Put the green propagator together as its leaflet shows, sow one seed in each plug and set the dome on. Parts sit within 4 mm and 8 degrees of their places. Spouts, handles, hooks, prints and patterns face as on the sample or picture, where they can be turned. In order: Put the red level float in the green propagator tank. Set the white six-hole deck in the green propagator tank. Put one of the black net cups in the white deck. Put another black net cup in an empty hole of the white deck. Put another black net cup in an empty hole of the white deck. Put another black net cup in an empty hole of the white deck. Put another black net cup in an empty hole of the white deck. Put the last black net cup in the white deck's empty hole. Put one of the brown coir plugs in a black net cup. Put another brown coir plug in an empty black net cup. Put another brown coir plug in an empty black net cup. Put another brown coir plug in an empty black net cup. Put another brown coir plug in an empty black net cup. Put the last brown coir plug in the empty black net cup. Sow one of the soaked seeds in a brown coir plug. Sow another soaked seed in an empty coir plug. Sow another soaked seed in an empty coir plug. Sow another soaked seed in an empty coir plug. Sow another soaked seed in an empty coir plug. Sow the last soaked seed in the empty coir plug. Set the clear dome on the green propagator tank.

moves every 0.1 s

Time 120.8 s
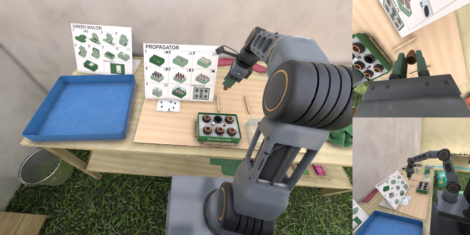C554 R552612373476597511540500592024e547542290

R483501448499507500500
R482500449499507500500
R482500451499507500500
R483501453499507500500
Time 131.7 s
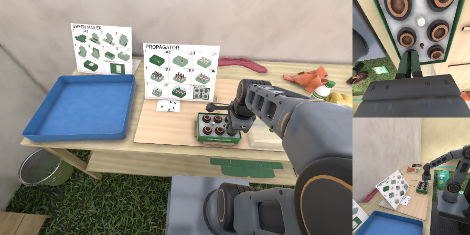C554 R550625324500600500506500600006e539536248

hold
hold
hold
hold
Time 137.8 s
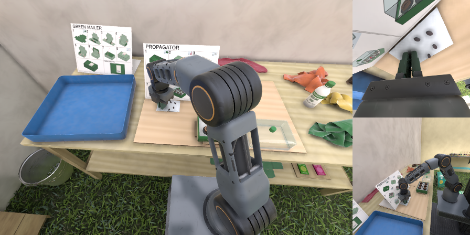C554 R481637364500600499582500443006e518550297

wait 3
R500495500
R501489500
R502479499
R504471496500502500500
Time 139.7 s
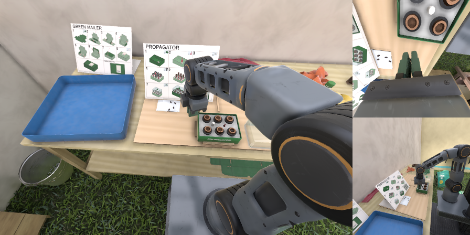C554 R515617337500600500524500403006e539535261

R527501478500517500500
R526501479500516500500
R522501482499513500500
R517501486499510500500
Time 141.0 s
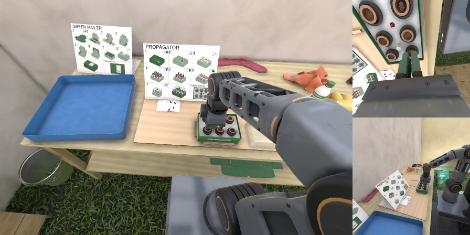C554 R529620325500600500494500400006e542536248

R500513500
R500510500
hold
R500502500500500500510
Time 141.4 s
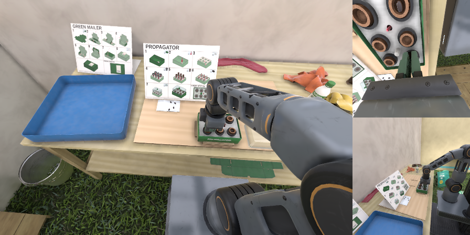C554 R529624325500600500494500400006e542536250

R500500500
hold
hold
hold
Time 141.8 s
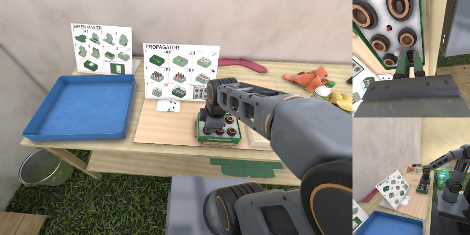C554 R529625325500600500494500400016e542536250

hold
R500499500
R500495500
R499490501500499500500
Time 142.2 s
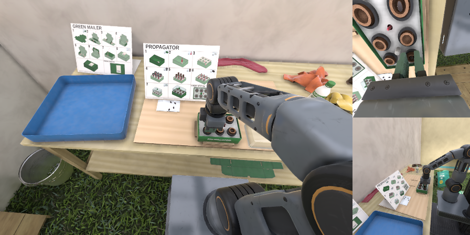C554 R529623325500600500494500400016e542536250

R495487504500496500500
R490488507500492500500
R485492511500488500500
R481495515500485500500
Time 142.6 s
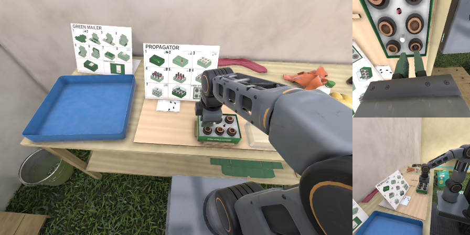C554 R524619329500600500508500400016e542536251

R479497516500483500500
R479498516500482500500
R479499516500483501500
R479500516500483501500
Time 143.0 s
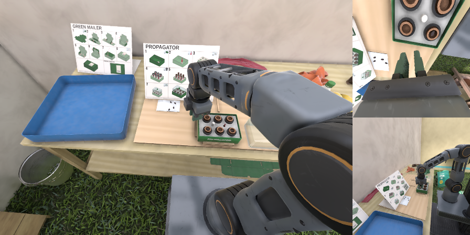C554 R516618335500600500531500405016e540535260

R479500516500483500500
R479500516500483500500
R479500516500483500500
R479500515500483500500
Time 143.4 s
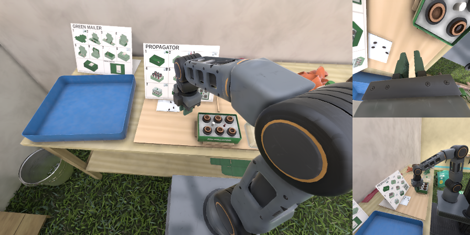C554 R505618343501600500557499418016e536536269

R479501515500483500500
R479501516500483501500
R479503516500483501500
R479504516500483500500
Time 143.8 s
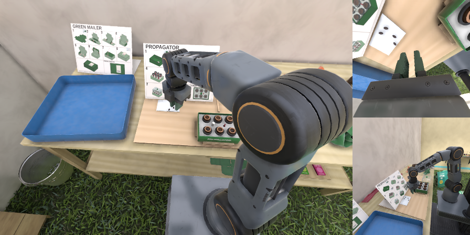C554 R497619349500600499574499433016e531538277

R480507515501483500500
R482510514501485500500
R485513511500488500500
R489516509500491500500
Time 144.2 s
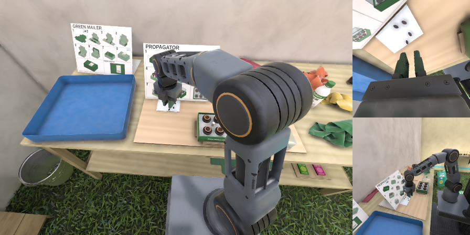C554 R489624355501600500588499453016e526541285

R494515505500495501500
R498512502500498501500
R500506500
hold
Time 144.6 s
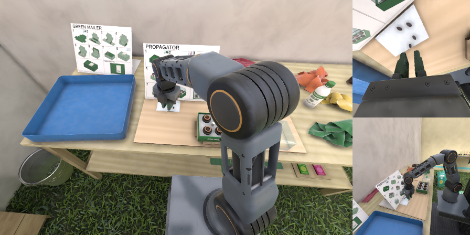C554 R488628356500600500590500456016e524543288

hold
hold
R500500500
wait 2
R500508500500500500497
R500515500500499500496
R500517500
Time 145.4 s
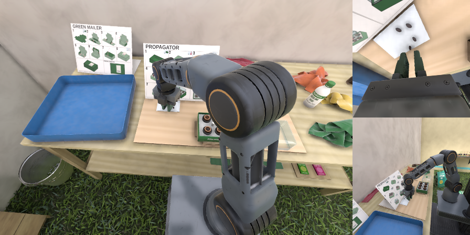C554 R488631356500600500590500456016e524543289

R500515500
R500512500
R500508500
R500504500
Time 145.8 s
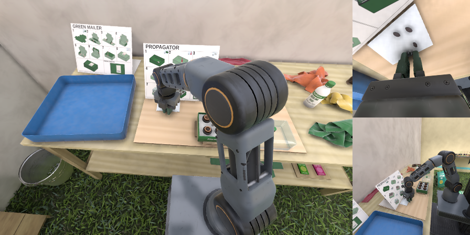C554 R488637356500600500590500456012e523545291

hold
hold
R500499500500500500497
hold
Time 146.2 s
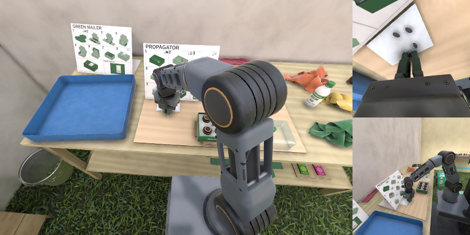C554 R488637356500600500590500456008e523545291

R500500500500500500497
hold
hold
hold
R500495500
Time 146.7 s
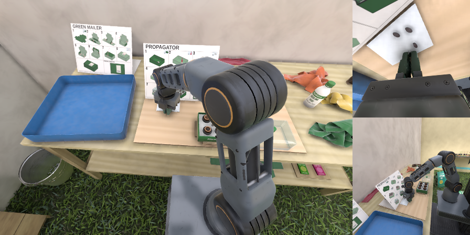C554 R488637356500600500590500456006e523545291

R500489500500500500508
R502479500500502500500
R505472498500504500500
R511470495500509500500
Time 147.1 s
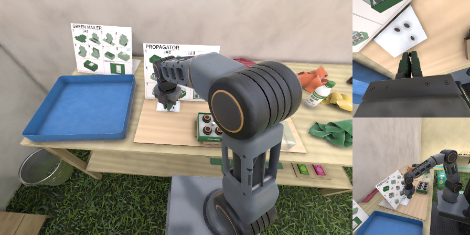C554 R489627355500600500588500452006e525543287

R516472492500514500500
R520479491500517500500
R520486491500518499500
R520492492499518499500
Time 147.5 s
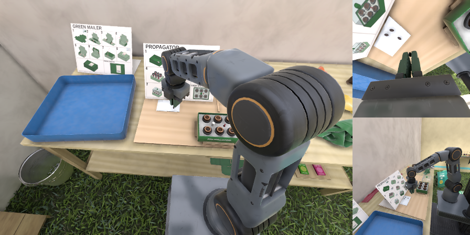C554 R497619352500600500573500431006e530539280

R520495491499518500500
R520496491500518500500
R520497491500517500500
R520499492500517500500
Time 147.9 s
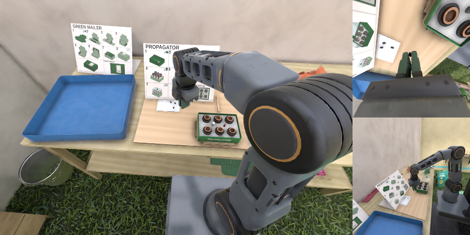C554 R506617348500600500552500415006e534537274

R520500492500517500500
R520500491500518500500
R519500491500518500500
R519501491500517499500
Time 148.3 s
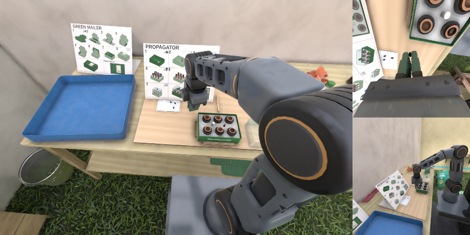C554 R514617345500600500530500405006e537536269

R520501492500517499500
R519500492500517500500
R518500492500516500500
R515501493500513500500
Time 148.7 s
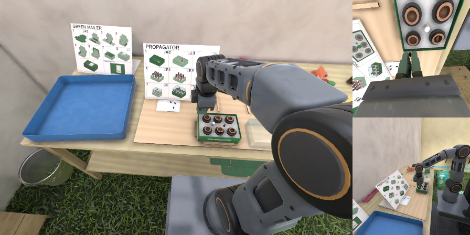C554 R523617340500600500503500400006e539536264

R512502495500510500500
R508504497500507500500
R504504498500504500500
R502503499
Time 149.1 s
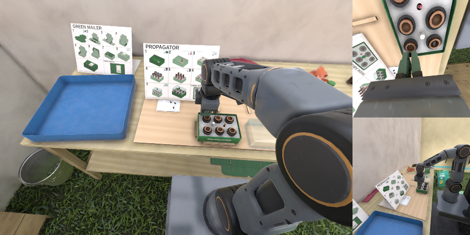C554 R526619339500600500494500400006e540535262

hold
hold
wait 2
R499507500
R499513501
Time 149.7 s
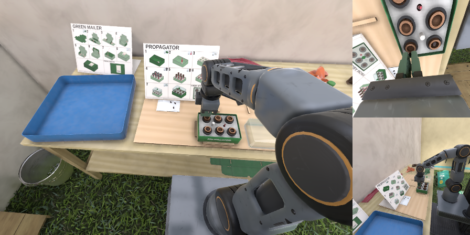C554 R526620339500600500494500400006e539535263

R500513501
R500509500
R500505500
R500502500500500500510
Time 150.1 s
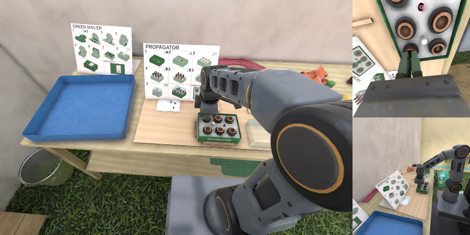C554 R526624339500600500494500400006e539536265

hold
hold
hold
hold
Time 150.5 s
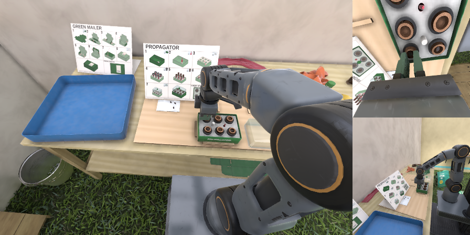C554 R526625339500600500494500400013e539536265

hold
R500499500
R500495500
R499490500500499500500
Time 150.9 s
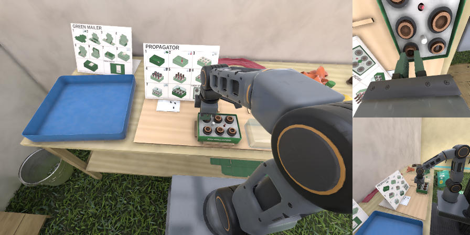C554 R526623339500600500494500400016e539536264

R497488502500496500500
R494489504500492500500
R491492506499487500500
R489495507500484500500
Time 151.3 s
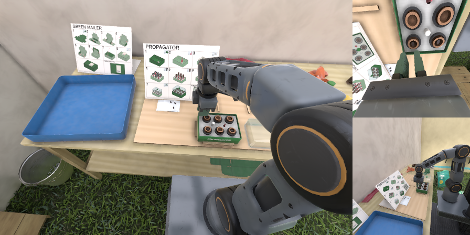C554 R523619341500600500506500400016e539536264

R489497508500482500500
R488498508500482500500
R488499508500482500500
R488499508500482500500
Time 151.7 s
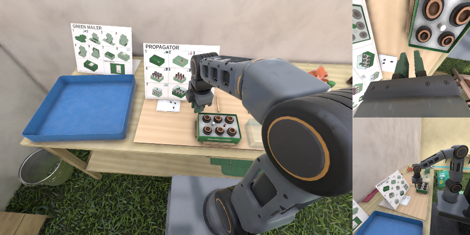C554 R517618345500600500536500407016e538536268

R488499507500482500500
R488499508500483500500
R488500508500483500500
R488500508500482500500
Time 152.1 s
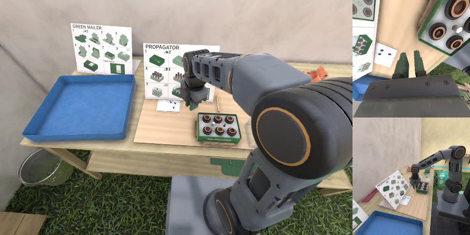C554 R513618348500600500556499417016e536537272

R488500507500482500500
R488500507500482500500
R488500508500482500500
R489501508500483500500
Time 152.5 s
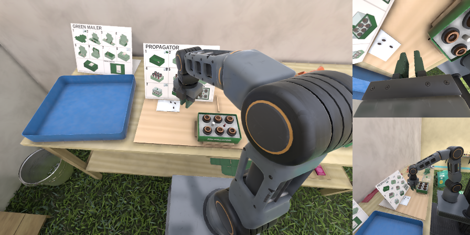C554 R507618351501600500579499438016e534538276

R488501508500483501500
R488501508500482501500
R488502508500482500500
R488503508500483500500
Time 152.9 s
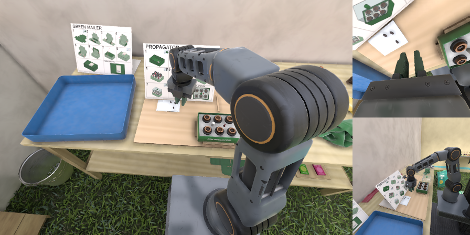C554 R502619355500600499591499459016e531539280

R488504508500483500500
R489505507500482500500
R489507507500483500500
R489508507500484500500
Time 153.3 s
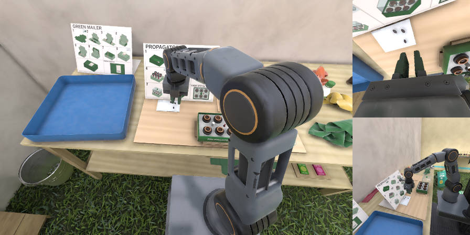C554 R497621358501600499599499487016e529541285

R491511506500486500500
R493513505501490500500
R496514503501494500500
R498512501
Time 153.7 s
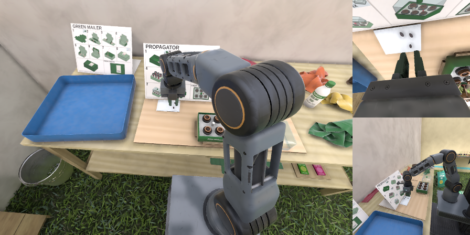C554 R494627360501600500600499500016e526543289

R500506500
R500502500
hold
hold
hold
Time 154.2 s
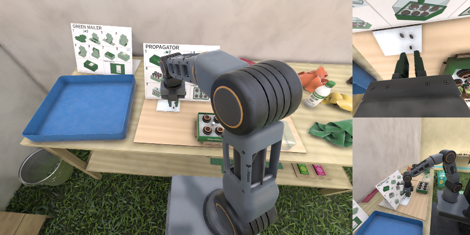C554 R494628360501600500600499500016e526543289

R501507500499500501497
R501515500499500501496
R500517500500500500500
R500515500
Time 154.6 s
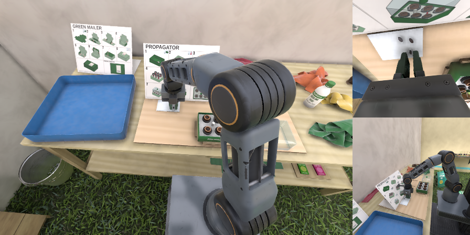C554 R494634360500600500600500500012e525544291

R500512500
R500508500
R500504500
hold
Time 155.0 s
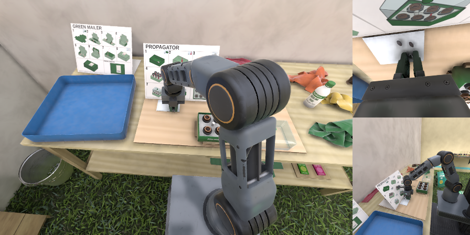C554 R494637360500600500600500500012e525545292

R500500500
R500499500500500500497
hold
R500500500
hold
R500500500500500500497
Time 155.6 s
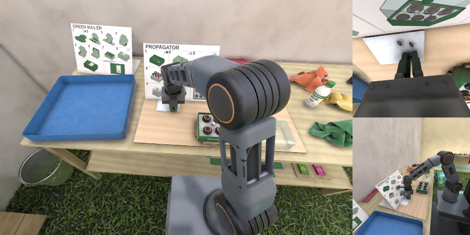C554 R494637360500600500600500500009e525545292

hold
hold
hold
R500495500
R501489500500500500508
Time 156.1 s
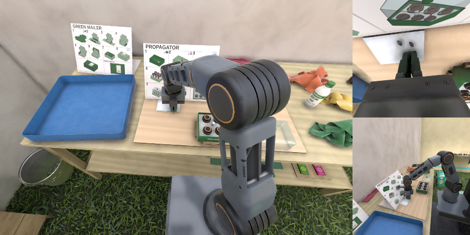C554 R494636360500600500600500500006e525545292

R502479499500499500500
R505471498500496500500
R513468495500490500500
R521471492500485500500
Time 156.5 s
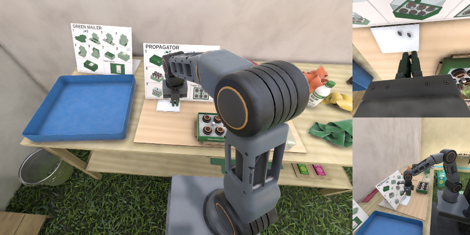C554 R497625359500600500600500508006e528542287

R525478490500483500500
R525486490499482499500
R525492490499482499500
R525496491500482500500
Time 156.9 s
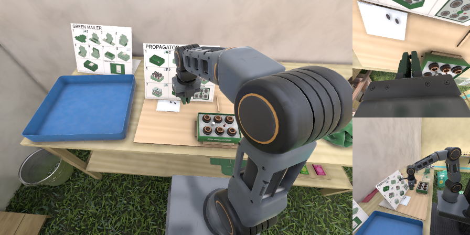C554 R508618355500600500594500534006e533538279

R525498491500482500500
R525499491500481500500
R525499490500481500500
R525500490500482499500
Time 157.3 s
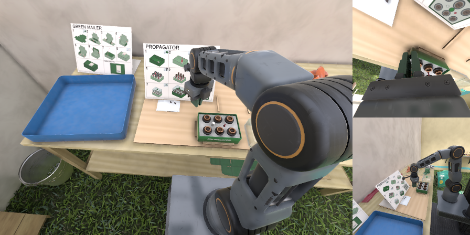C554 R519617351499600500581501559006e537537273

R525500491500482499500
R525500491500482500500
R525500490500482500500
R524500490500482499500
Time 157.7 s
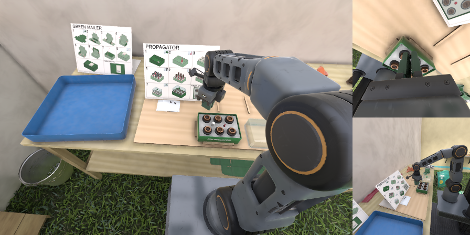C554 R528617347500600500565500576006e539536268

R524500491500481499500
R525500491499481500500
R525500491499482500500
R525500490500482500500
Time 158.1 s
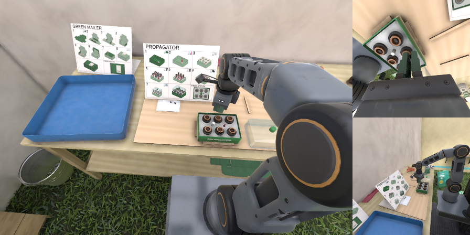C554 R540617342500600499538501593006e540535263

R524500491500482499500
R523501491500483499500
R519501493500486500500
R515501494500489500500
